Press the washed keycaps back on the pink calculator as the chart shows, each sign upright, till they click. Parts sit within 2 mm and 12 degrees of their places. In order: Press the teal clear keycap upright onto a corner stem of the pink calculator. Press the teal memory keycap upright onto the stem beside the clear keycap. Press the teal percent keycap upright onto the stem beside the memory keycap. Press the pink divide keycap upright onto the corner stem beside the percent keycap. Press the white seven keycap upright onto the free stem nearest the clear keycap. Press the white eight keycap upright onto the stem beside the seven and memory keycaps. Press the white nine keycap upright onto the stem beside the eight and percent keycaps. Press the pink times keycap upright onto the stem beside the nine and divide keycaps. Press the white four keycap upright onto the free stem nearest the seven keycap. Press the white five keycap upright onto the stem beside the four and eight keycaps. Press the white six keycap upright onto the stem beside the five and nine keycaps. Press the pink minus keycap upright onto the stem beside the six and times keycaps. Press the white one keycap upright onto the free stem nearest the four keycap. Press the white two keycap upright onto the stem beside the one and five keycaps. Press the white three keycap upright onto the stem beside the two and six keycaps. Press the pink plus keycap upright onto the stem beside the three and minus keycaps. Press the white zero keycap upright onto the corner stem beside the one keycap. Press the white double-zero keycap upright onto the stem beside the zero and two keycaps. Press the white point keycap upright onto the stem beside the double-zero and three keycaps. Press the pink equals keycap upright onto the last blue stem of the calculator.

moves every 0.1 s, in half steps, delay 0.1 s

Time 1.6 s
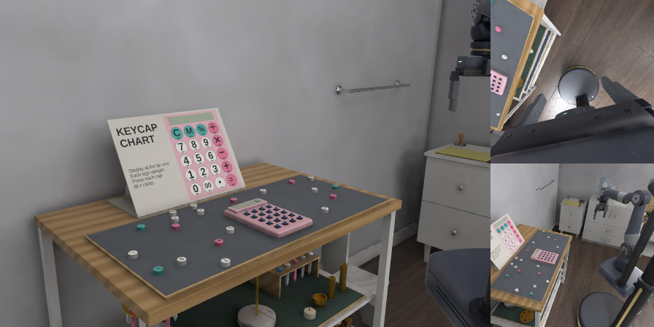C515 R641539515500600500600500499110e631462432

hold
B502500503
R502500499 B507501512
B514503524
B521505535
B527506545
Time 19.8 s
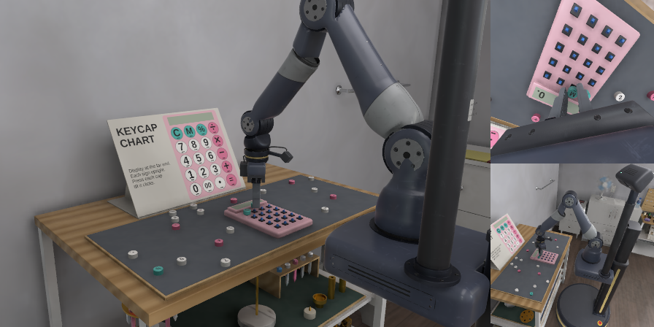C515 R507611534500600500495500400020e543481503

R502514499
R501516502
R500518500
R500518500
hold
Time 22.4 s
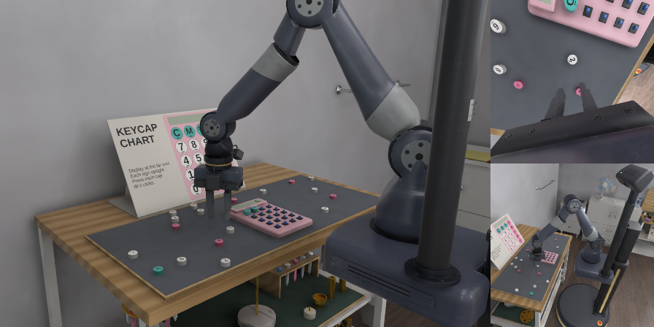C515 R480605495500600501600500492030e532481480

R441498414498400501500
R441502414498400501500
R441504414498400501500
R442506415500402500500
R443508417500404500500
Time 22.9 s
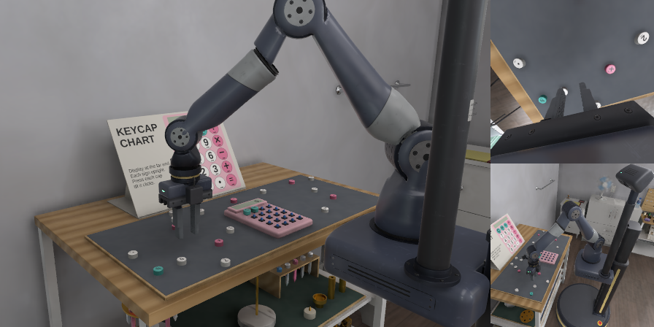C515 R463606472500600501565499576030e523487468

R450510425498414501500
R458510441498430501500
R473506460498452501500
R484504475500472500500
R493500488500486500500
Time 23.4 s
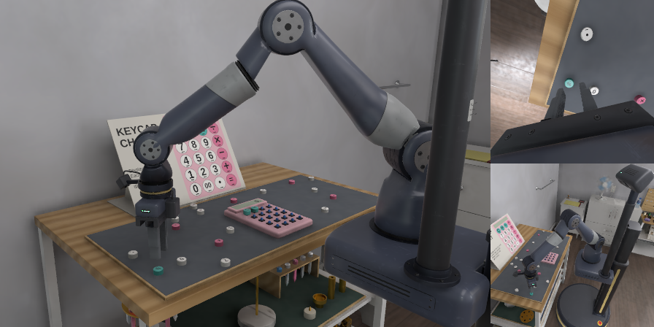C515 R453609457501600500513500599030e517493461

hold
hold
hold
hold
R501512502
R500526500
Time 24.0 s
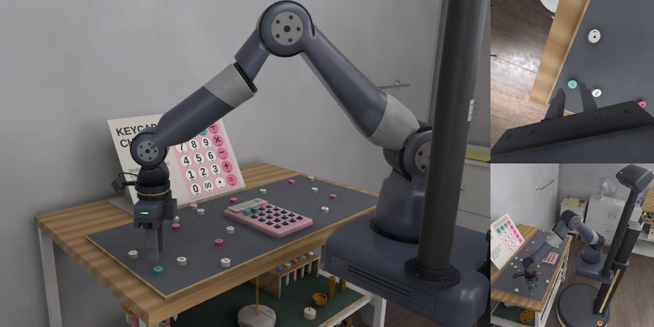C515 R453609457500600500511500599030e516494460

R500534500
R502536499
R503528501
R503518501501500502470
R500508500
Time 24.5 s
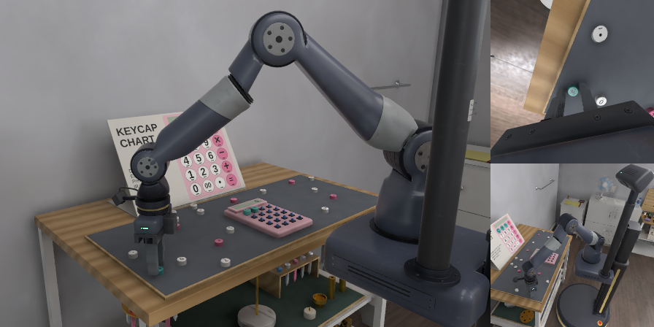C515 R453618457501600500511500599030e513499460

hold
hold
R503496501
R503484501
R504468503498504501500
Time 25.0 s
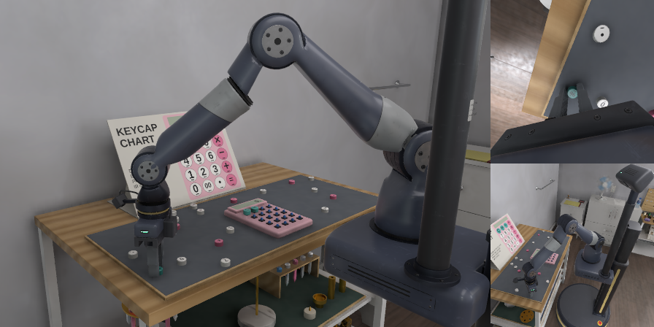C515 R452618457500600501511499599020e513498460

R513454516498516501500
R525450532499532498500
R541454555499558498500
R558468576500582500500
R567480589500594500500
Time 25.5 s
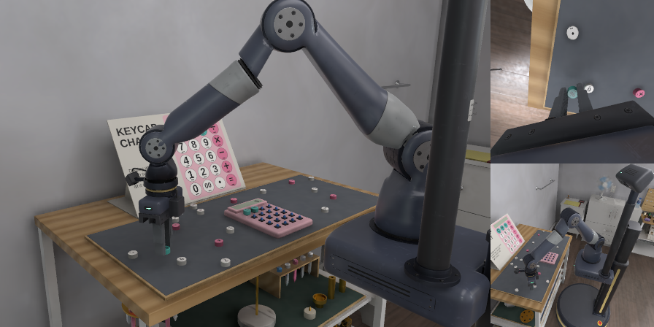C515 R459607465500600500543500590020e522488466

R569490592500598500500
R570496594502600499500
R569498592502600499500
R569500592500598500500
R569500592500598500500
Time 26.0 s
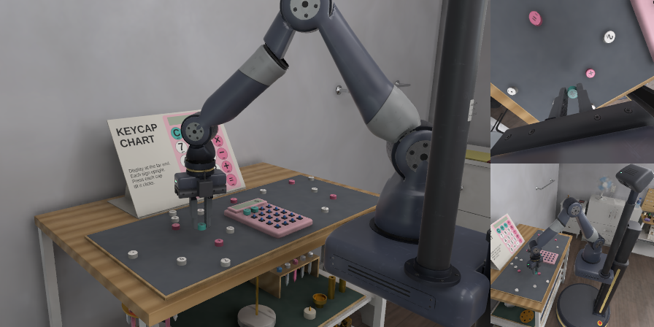C515 R477605490500600500598500519020e532480479

R569500592499600498500
R568498590502598499500
R571500591502598499500
R569500592502598499500
R567502593500600500500
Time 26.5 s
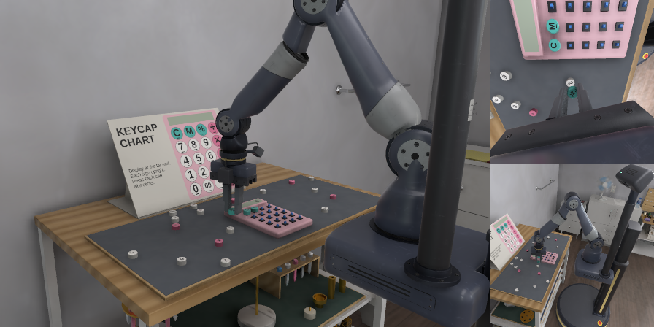C515 R495605516500600499574500432020e541478492

R565502590500596500500
R560502581502586499500
R549502564502570499500
R533502543502548499500
R520500528502528499500
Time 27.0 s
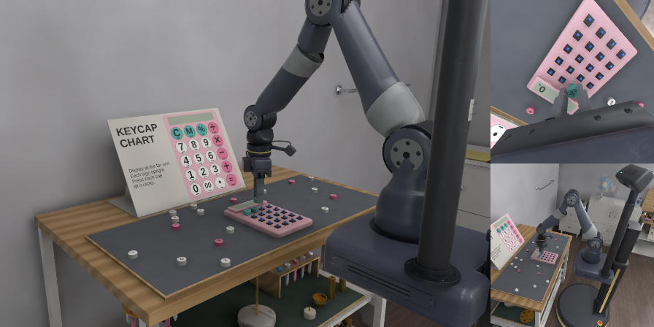C515 R511606537500600499504499400020e548479502

R509500513502514499500
R504500503500504500500
hold
hold
R502508499500488500500
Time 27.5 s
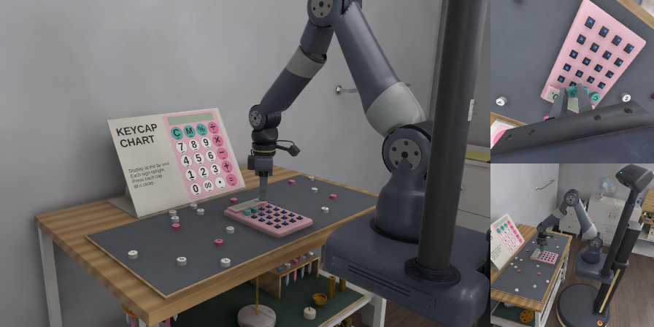C515 R512606539500600500495500400020e548479503

R500518500500480500500
R500522500500482500500
R501520502
R503516501
R502514499
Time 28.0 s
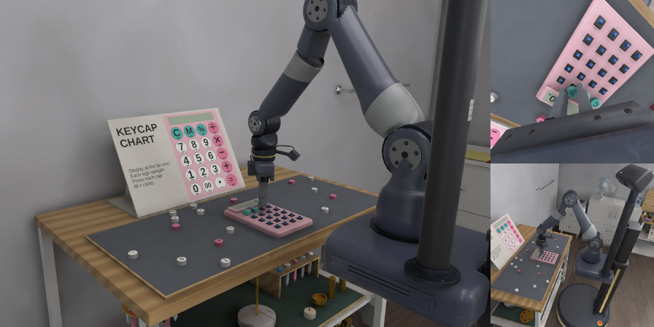C515 R512611539500600500506500400020e546482506

R502516499
R500520500501498502500
R501516502
hold
hold
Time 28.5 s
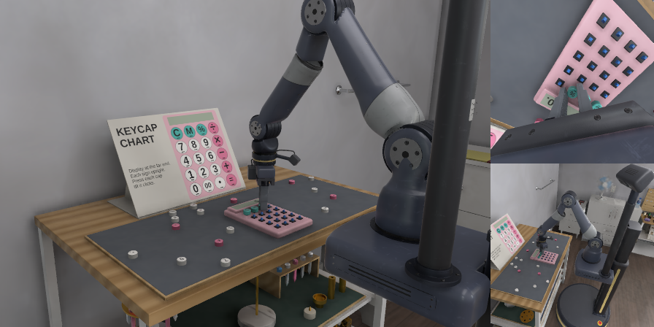C515 R512613539499600500507500400020e545483507

R503508501
R503502501499500498510
R503500501499500498506
hold
hold
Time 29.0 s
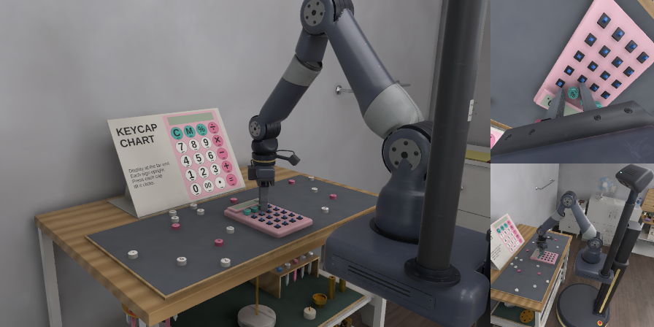C515 R512614539500600499507499400026e545483507

R500496500
R500484500
R504472500501500502504
R518468508500498500500
R534472520500494500500
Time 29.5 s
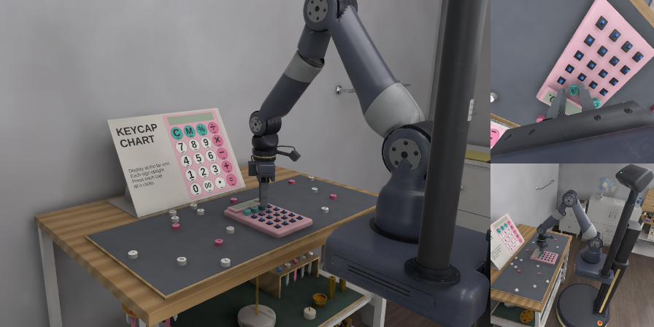C515 R513610540500600500507500400030e547481505

R561478540500490500500
R586484553500486500500
R597492561500484500500
R601496563502484499500
R605500566502484499500
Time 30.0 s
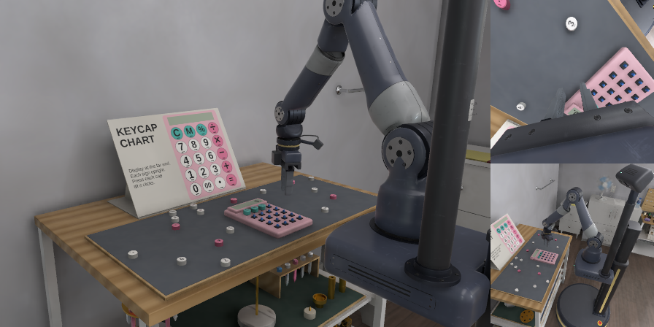C515 R535605554500600500520500402030e561478511

R602504565502482499500
R601508563499482498500
R598510562499484498500
R588510557502486499500
R573510546502488499500
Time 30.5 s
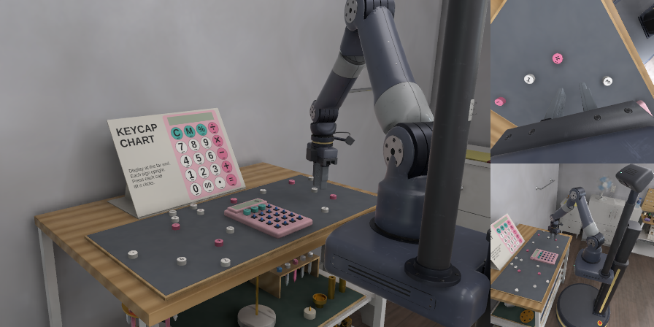C515 R562607571499600500535500406030e574481521

R551508531502492499500
R531506519502494499500
R514502508
hold
hold
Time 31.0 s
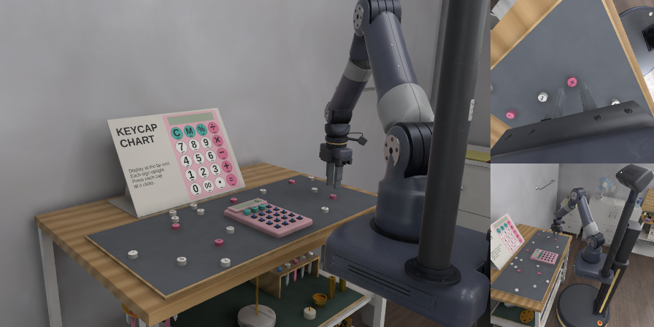C515 R570609577500600500540500408030e578483524

hold
hold
R499500498
R497500499
hold
R499498498
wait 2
R502512499
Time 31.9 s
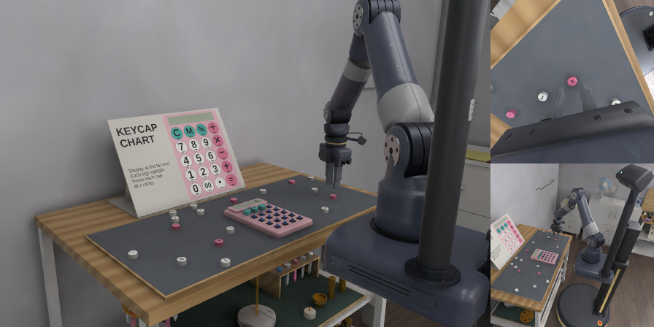C515 R569609576500600500539500408030e578483524

R502524499
R499534498
R499534498
R500528500
R502518499500500500470
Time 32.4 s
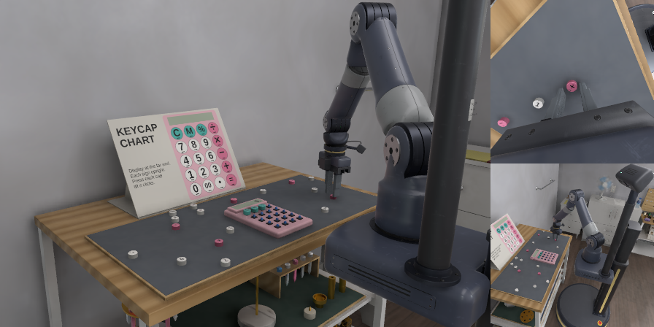C515 R569617576500600500539500408030e577488528

R502508499
hold
hold
R499496498
R499484498
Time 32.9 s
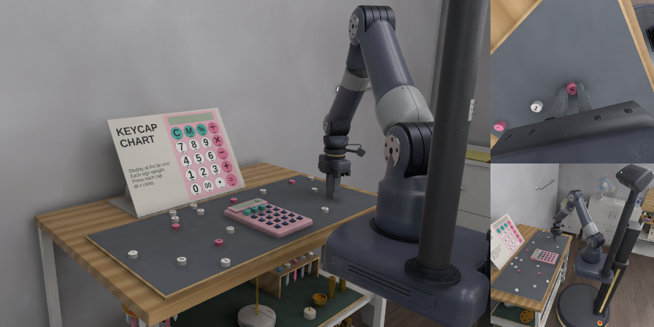C515 R569618576500600500539500408020e577489529

R499468498500498500500
R492456493500486500500
R480452484500468500500
R461458474500442500500
R446468464500418500500
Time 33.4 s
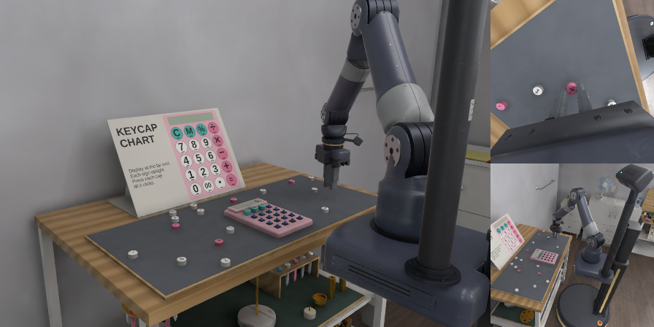C515 R564607573500600500561500421020e575482521

R437482459500406500500
R436492458500404500500
R434496459497402499500
R436498458497400499500
R437500459500402500500
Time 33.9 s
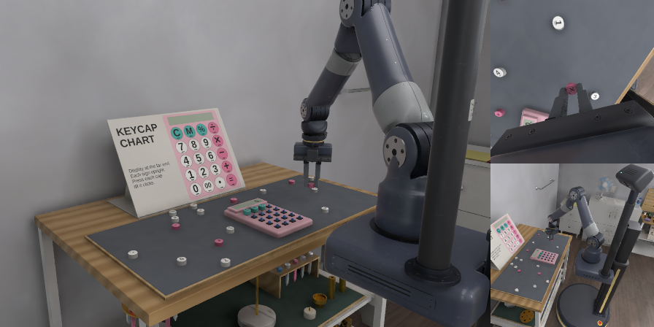C515 R547605562501600500600499500020e566478514

R436500458501402502500
R434500459498400501500
R435500460498402501500
R437502459500402500500
R438502459501404502500
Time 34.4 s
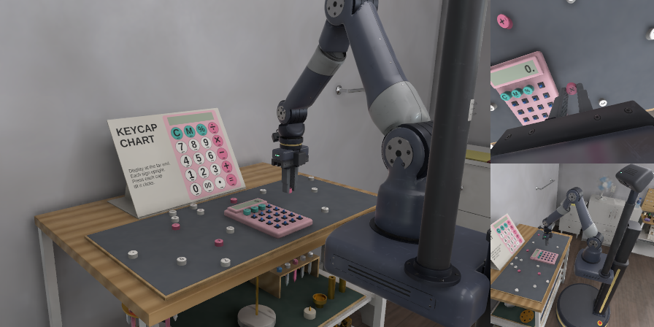C515 R529605551501600500560500580020e557478509

R443504463500414500500
R454504470500430500500
R469502481498452501500
R483500489498472501500
R493500495500486500500
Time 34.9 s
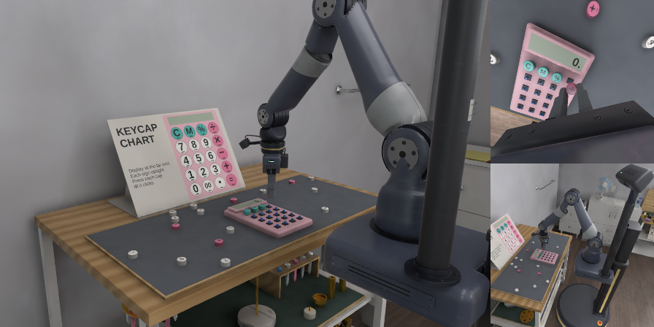C515 R518606545500600500508500600020e551479506

hold
hold
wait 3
R504498498
hold
hold
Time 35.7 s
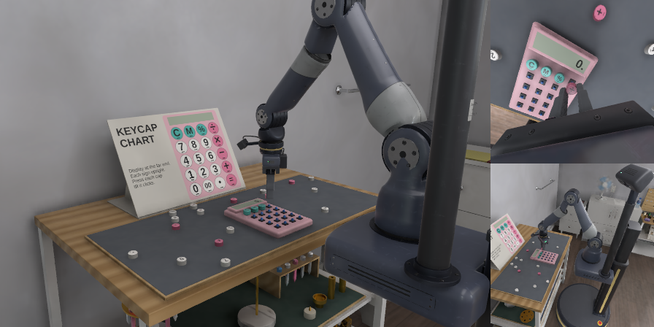C515 R517606544501600500505500600020e551479506

R503500501
hold
R502500499
R502508499
R502518499
R503520501
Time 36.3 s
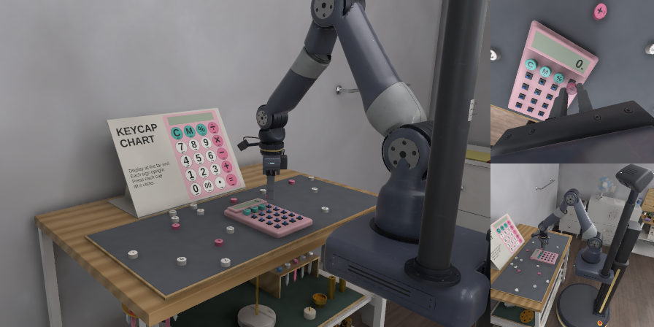C515 R518608544501600500505500600020e550480507

R503518501
R502516499
R502516499
R502516499
R503518501
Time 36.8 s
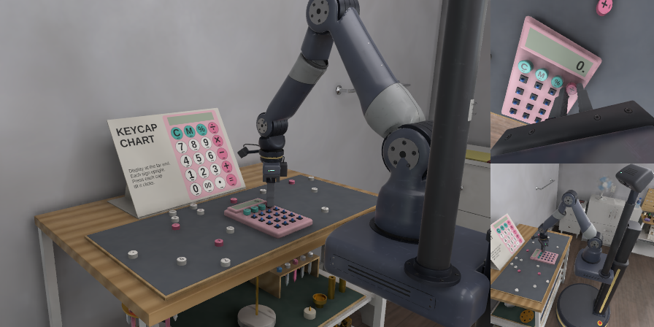C515 R518613544500600500505500600020e548482509

R502516499
hold
R502516499500500500500
hold
hold
R503508501
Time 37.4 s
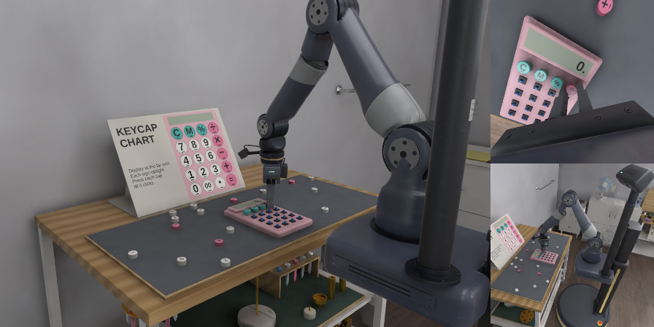C515 R518613544500600500505500600020e548483509

R503502501499500498510
R503500501500500500506
hold
hold
R502496499
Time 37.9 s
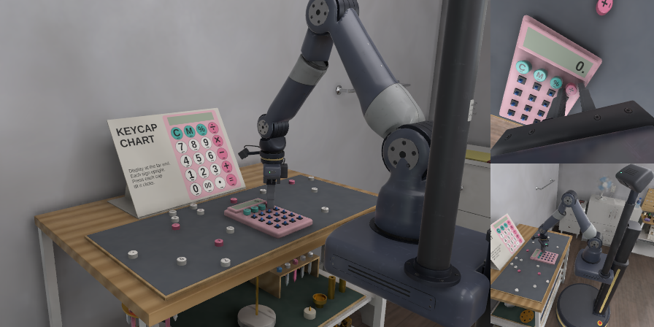C515 R518613544500600500505500600026e548483509

R502484499
R500472496500500500504
R494470481
R486474462
R474480432
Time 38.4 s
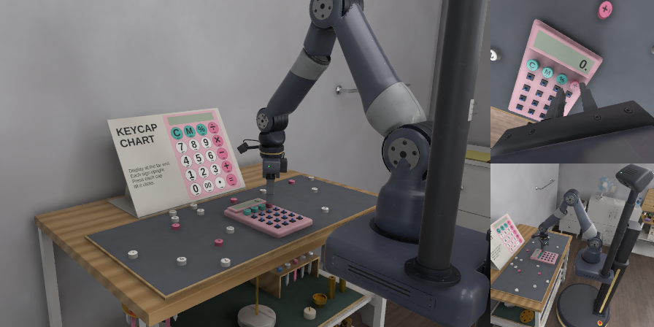C515 R516607540500600500505500600030e550479504

R465486403500502500500
R459490388
R458494386
R457498384
R457500384
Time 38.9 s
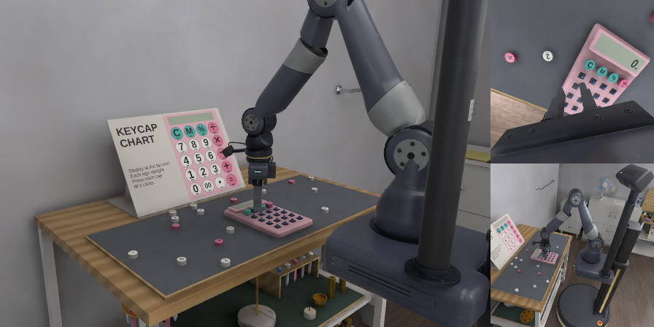C515 R505605511500600501506499600030e545474488

R457502384
R457504384
R457508384
R457510389
R462512402
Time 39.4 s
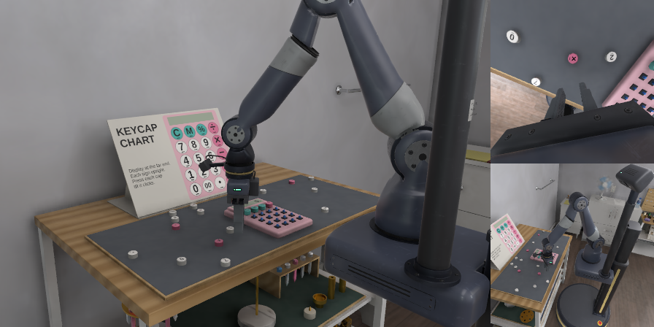C515 R493607480500600501506499600030e537475472

R469510419
R478508444
R486506467
R496504484497502499500
R500500496
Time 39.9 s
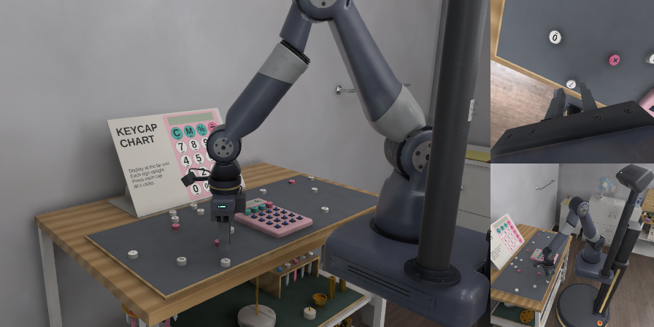C515 R488609466501600501506499600030e533478465

R500498500498500501500
R501498502
hold
hold
hold
R501512502
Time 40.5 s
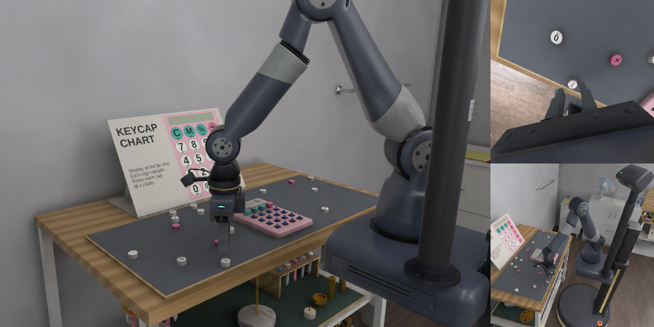C515 R488609466500600500506500600030e533478465

R500524500
R500532500
R503534501
R503528501
R503518501500500500470
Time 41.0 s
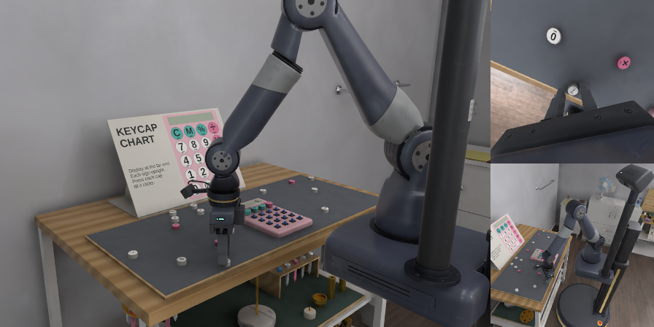C515 R488617466500600500506500600030e527483466

hold
hold
hold
hold
R503484501
R503468501500502500500
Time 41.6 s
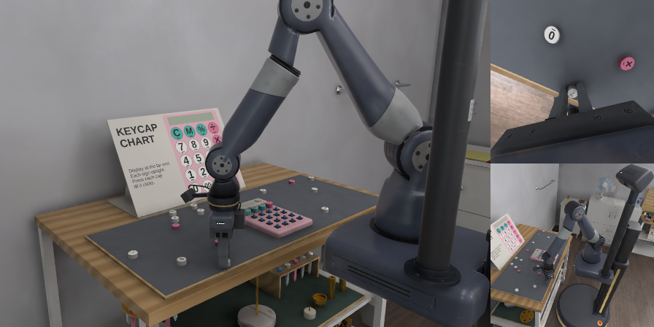C515 R488618466501600500506500600020e527483466

R506456511500516500500
R508452523500532500500
R513458541500560500500
R518468554500584500500
R522482561500594500500
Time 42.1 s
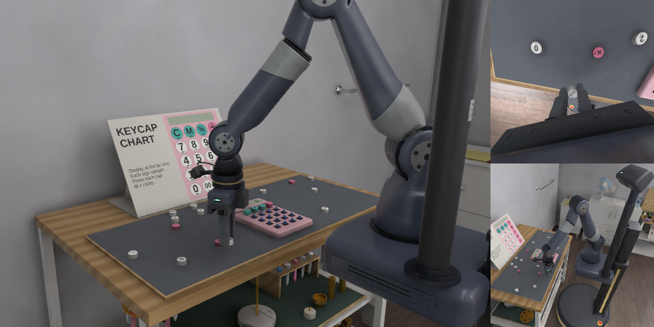C515 R490606474500600500548500588020e537476470

R524492564500598500500
R522496565500600500500
R522498565502600499500
R524500564502600499500
R524500564500602500500
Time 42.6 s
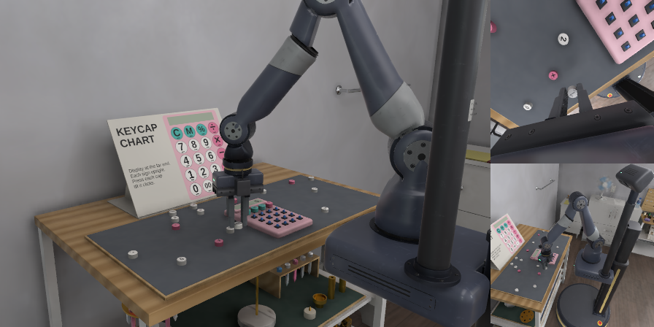C515 R495605490501600500597500523020e540475477

R522498565501602502500
R522498565502600499500
R523500563502600499500
R521502564500600500500
R522502565501600502500
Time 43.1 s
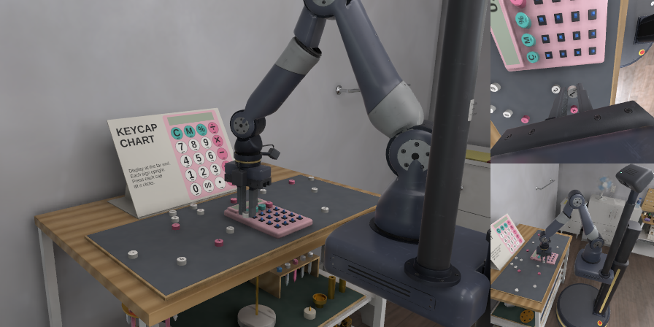C515 R502605509500600499568499427020e543475488

R521502564502598499500
R521502555502586499500
R516502546500572500500
R513502532500550500500
R508502518500530500500
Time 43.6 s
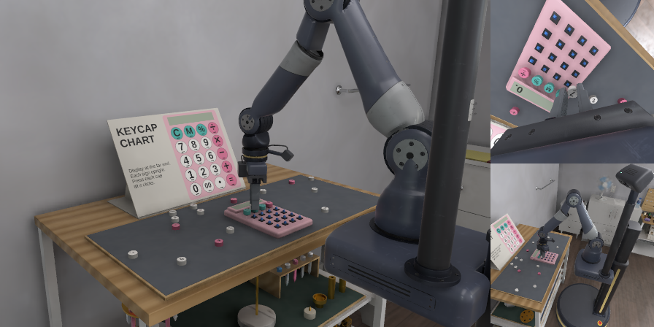C515 R506606523500600499502499400020e545477495

R505500509503514501500
hold
R502498499500500500500
hold
hold
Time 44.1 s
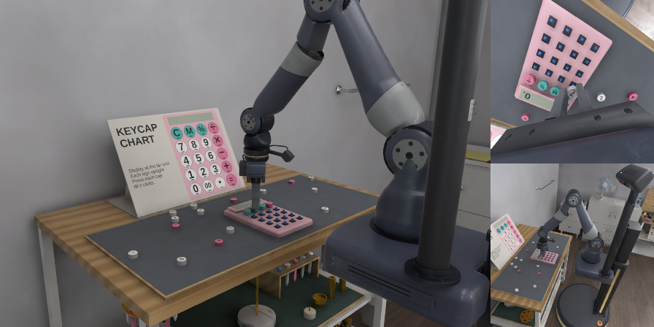C515 R507606524500600500495500400020e545477495

R502508499
R502518499
R500522500
R500520500
R502516499
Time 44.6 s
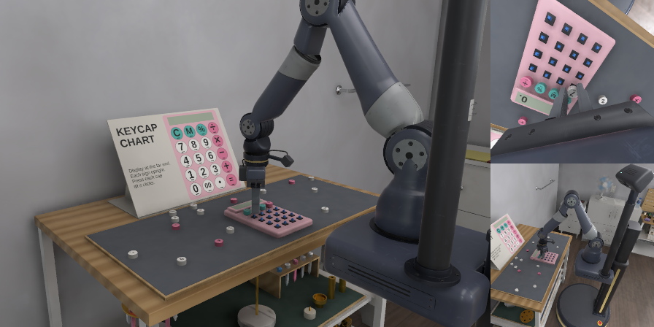C515 R506611524500600500495500400020e543479497

R502516499
R502516499
R502518499500502500500
R502518499
hold
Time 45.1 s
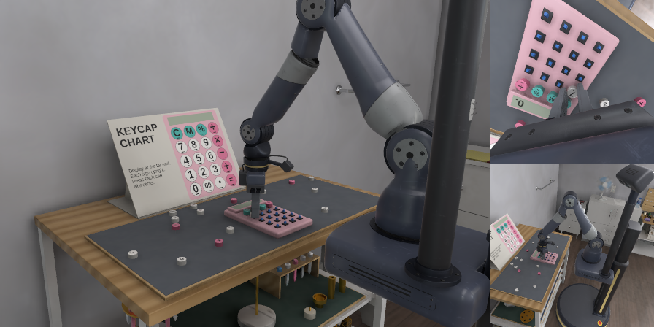C515 R506613524500600500495500400020e541481499

hold
hold
R502508499
R502502499500500500510
R502500499500500500506
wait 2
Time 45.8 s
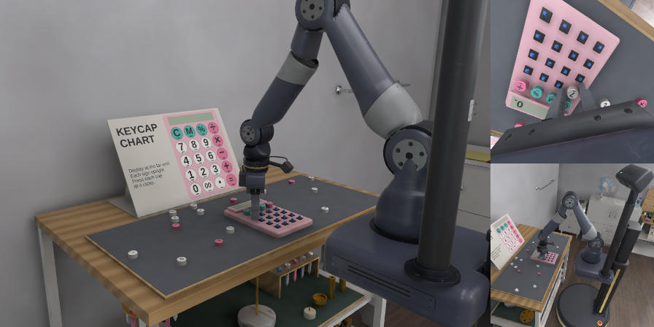C515 R506614524500600500495500400026e541481498

R503496501
R503484501
R500472500500496500504
R491470500500484500500
R478474501500468500500
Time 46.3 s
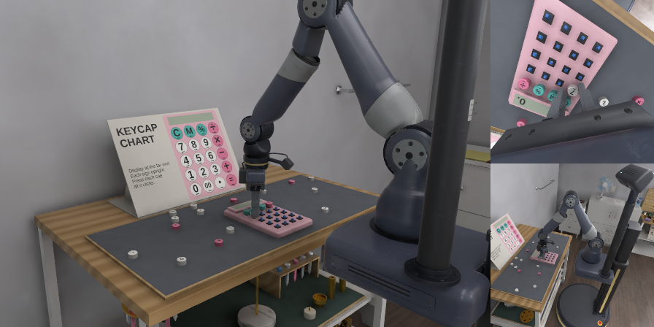C515 R506610524500600500497500400030e543479497

R458478503500442500500
R443482504500418500500
R434490504500406500500
R432496505500404500500
R430498506500402500500
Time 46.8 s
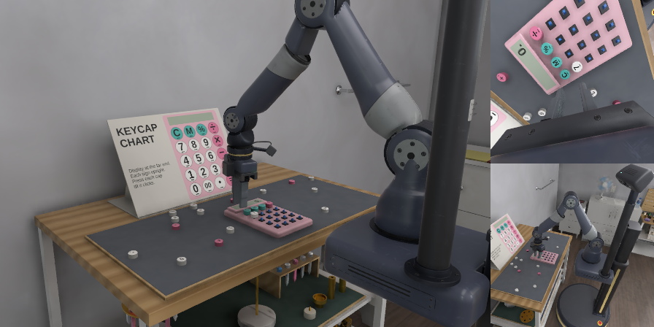C515 R494605525500600500553500415030e539480495

R430498506500400500500
R432498505500400500500
R432500505500402500500
R429502505498402501500
R430502506498400501500
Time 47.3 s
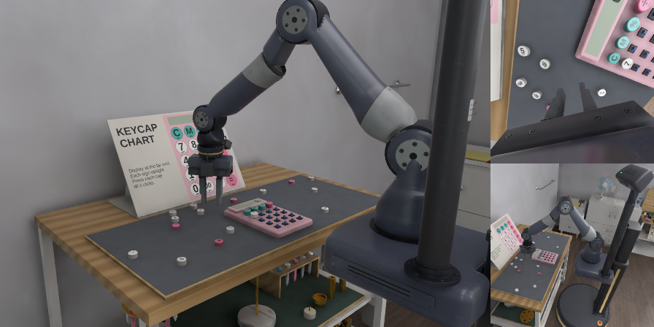C515 R475605526501600500600499491030e529489496

R432504505501400502500
R434508504501404502500
R441510505500416500500
R452510504500428500500
R467506502501450502500
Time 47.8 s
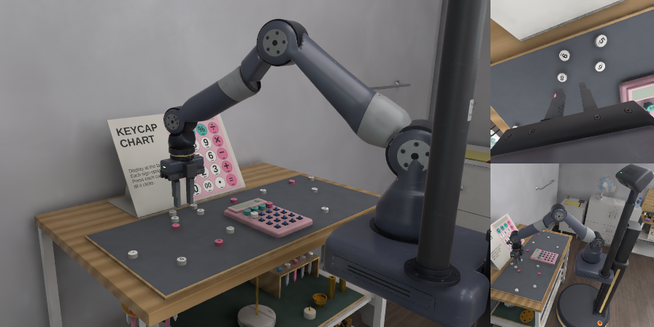C515 R455608528501600500564499576030e518503497

R482504501501470502500
R494500501
hold
R503498501498500501500
hold
